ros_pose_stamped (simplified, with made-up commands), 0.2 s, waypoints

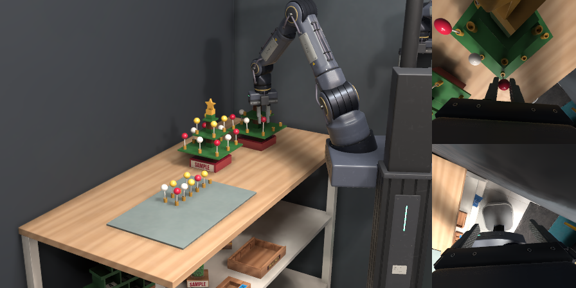R 358 -119 360, 0 0 -100, 0 -100 0, 110. L 366 461 143, 3 -5 -100, 20 -98 6, 23. Base. Camera -2098 464 962, 93 7 -35, 8 -100 0
right_pose: {position: {x: 0.3582, y: -0.1186, z: 0.3600}, orientation: {x: 1.000, y: 0.000, z: -0.001, w: 0.000}}
right_gripper: {position: 0.1100}
left_pose: {position: {x: 0.3655, y: 0.4613, z: 0.1432}, orientation: {x: 0.995, y: 0.100, z: 0.015, w: 0.027}}
left_gripper: {position: 0.0231}
base: {forward: 0.0000, left: 0.0000, turn_left: 0.000}

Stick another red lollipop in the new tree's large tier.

right_pose: {position: {x: 0.3578, y: -0.1188, z: 0.3602}, orientation: {x: 1.000, y: 0.000, z: -0.001, w: 0.000}}
left_pose: {position: {x: 0.3627, y: 0.4631, z: 0.1290}, orientation: {x: 0.993, y: 0.099, z: 0.039, w: 0.045}}
left_gripper: {position: 0.0211}
base: {forward: -0.0003, left: 0.0002, turn_left: 0.000}
